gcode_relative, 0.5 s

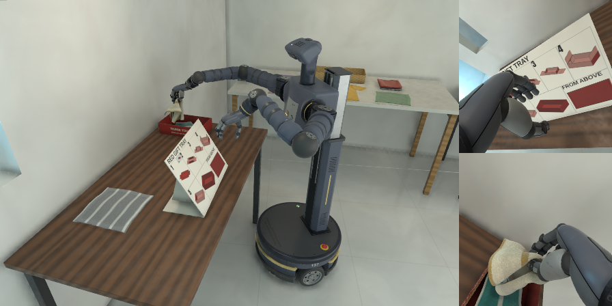R 663 -491 991, 22 -14 -97, 84 -48 26, 4, tips 15 40 123, 21 59 125, 5 60 125, -13 55 122, -28 57 109. L 479 156 1054, 10 -2 -99, -97 23 -10, 52, tips 15 -13 124, 21 -80 125, 4 -80 126, -13 -81 122, -27 -83 110. Base. Camera 753 1405 1703, -19 -85 -50, -97 22 -1

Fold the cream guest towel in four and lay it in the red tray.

T1 G91 G1 X-4.8 Y70.0 Z5.1 A2.9 B4.7 C1.3 S0.0
T2 G91 G1 X0.0 Y0.0 Z0.0 A0.0 B0.0 C0.0 S52.1
